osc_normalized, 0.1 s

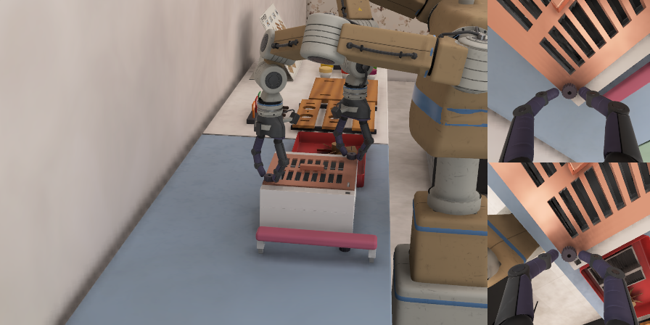R 257 -95 923, 0 0 -100, 81 -59 0, 32, tips 0 -25 146, 0 24 147. L 447 91 924, 0 0 -100, -75 66 0, 31, tips 0 24 146, 0 -24 147. Base. Camera 226 1775 1576, 16 -93 -35, -99 -17 0

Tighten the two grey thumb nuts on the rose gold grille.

[0.000, 0.000, 0.000, 0.001, 0.001, 0.331, 0.64, 0.000, 0.015, 0.000, 0.000, -0.016, 0.000, 0.002, 0.002, 0.000, 0.000, 0.000, 0.335, 0.65, 0.000, -0.013, 0.000, 0.000, 0.019, -0.003, 0.000, 0.000, 0.000]
